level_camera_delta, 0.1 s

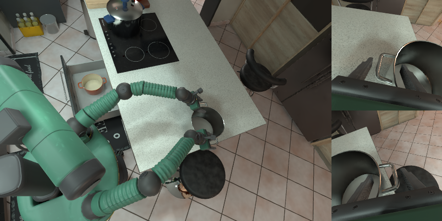R 471 1011 301, 72 68 13, 17 0 -98, 75. L 430 1011 541, 72 68 12, 17 0 -99, 75. Base. Camera 1865, 16 89 43, 98 -18 0

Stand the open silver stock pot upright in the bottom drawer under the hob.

R500500500500500500460 L501500500500500500460 B500500500
